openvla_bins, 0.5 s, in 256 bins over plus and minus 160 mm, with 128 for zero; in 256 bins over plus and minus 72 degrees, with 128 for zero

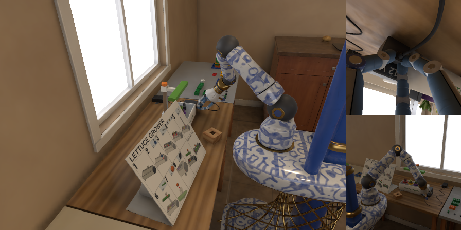R 167 -47 1450, -58 62 53, -22 50 -84, 4, tips 0 -21 144, 1 3 145, -7 2 148. Base. Camera 757, -4 -86 -52

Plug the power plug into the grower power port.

134 127 125 128 128 128 86 128 128 128 128 128 128 128 128 128 128 128 128
